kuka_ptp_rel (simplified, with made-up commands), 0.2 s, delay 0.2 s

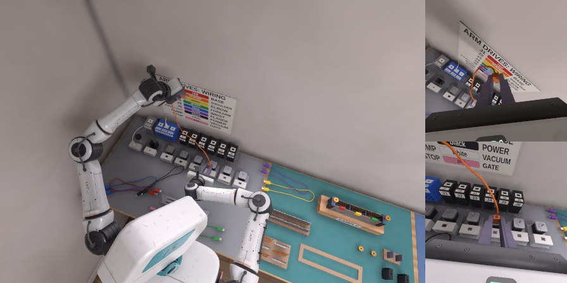R joints 90 3 -111 100 -147 83 111, 550 44 124, 80 1 -60, 1 -100 0, 17. L joints 128 32 -99 66 -86 77 83, 668 227 485, 66 -5 -75, 55 -66 52, 17. Torso joints 388. Base. Camera 55 -134 1274, 48 16 -86, 36 -93 3

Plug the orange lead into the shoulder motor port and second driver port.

R: PTP_REL {A1 -0.85, A2 -0.03, A3 -0.69, A4 -0.23, A5 -0.97, A6 -0.23, A7 0.58}
R: GRIP(0.0)
L: PTP_REL {A1 -1.92, A2 4.38, A3 -3.03, A4 6.37, A5 -5.63, A6 -6.49, A7 -9.20}
L: GRIP(0.0)
SET_torso({t1 -1.1})
